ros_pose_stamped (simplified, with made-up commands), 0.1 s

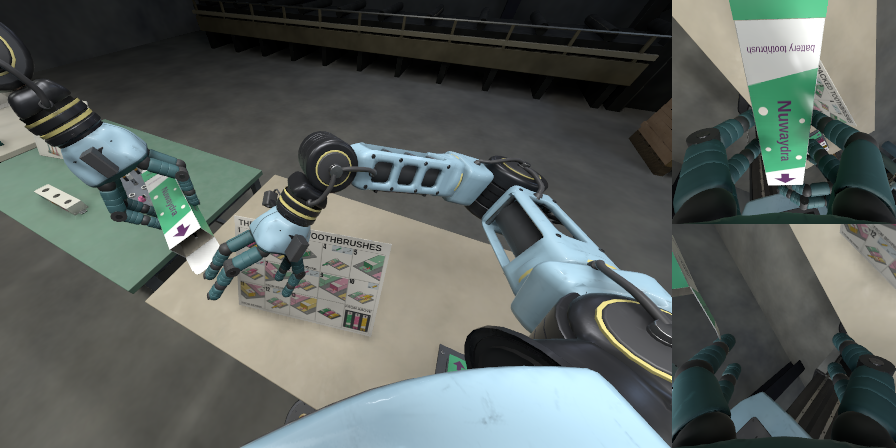R 318 44 1232, -21 65 -73, 5 -73 -68, 101, tips 19 -59 131, 19 59 131, -19 59 131, -19 -58 131. L 467 139 1297, -8 -29 -95, 27 -93 26, 46, tips 19 30 130, 19 -32 131, -19 -31 131, -19 31 131. Base. Head -20 50. Camera 127 -26 1566, 60 -22 -77, -34 -94 0
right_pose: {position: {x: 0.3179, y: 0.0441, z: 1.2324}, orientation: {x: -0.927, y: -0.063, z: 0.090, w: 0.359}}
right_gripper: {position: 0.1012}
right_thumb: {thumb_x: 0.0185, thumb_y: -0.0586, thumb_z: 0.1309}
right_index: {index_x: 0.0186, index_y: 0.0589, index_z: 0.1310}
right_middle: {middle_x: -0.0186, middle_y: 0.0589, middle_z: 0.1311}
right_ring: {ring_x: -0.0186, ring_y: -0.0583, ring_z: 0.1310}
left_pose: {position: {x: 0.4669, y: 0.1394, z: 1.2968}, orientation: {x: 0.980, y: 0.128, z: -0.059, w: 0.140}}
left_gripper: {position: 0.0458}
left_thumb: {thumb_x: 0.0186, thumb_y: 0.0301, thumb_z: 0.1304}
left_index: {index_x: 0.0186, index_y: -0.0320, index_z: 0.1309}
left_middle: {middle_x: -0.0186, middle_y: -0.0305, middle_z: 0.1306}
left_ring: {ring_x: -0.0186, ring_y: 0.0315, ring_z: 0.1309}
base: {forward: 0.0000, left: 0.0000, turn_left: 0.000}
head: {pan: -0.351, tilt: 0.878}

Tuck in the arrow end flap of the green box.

right_pose: {position: {x: 0.3267, y: 0.0472, z: 1.2339}, orientation: {x: -0.927, y: -0.062, z: 0.089, w: 0.359}}
right_gripper: {position: 0.1010}
right_thumb: {thumb_x: 0.0185, thumb_y: -0.0587, thumb_z: 0.1309}
right_index: {index_x: 0.0186, index_y: 0.0585, index_z: 0.1309}
right_middle: {middle_x: -0.0186, middle_y: 0.0585, middle_z: 0.1309}
right_ring: {ring_x: -0.0186, ring_y: -0.0586, ring_z: 0.1309}
left_pose: {position: {x: 0.4668, y: 0.1394, z: 1.2969}, orientation: {x: 0.980, y: 0.128, z: -0.059, w: 0.140}}
left_gripper: {position: 0.0313}
left_thumb: {thumb_x: 0.0186, thumb_y: 0.0205, thumb_z: 0.1287}
left_index: {index_x: 0.0186, index_y: -0.0189, index_z: 0.1288}
left_middle: {middle_x: -0.0186, middle_y: -0.0157, middle_z: 0.1268}
left_ring: {ring_x: -0.0186, ring_y: 0.0176, ring_z: 0.1281}
base: {forward: 0.0000, left: 0.0001, turn_left: 0.000}
head: {pan: -0.349, tilt: 0.877}
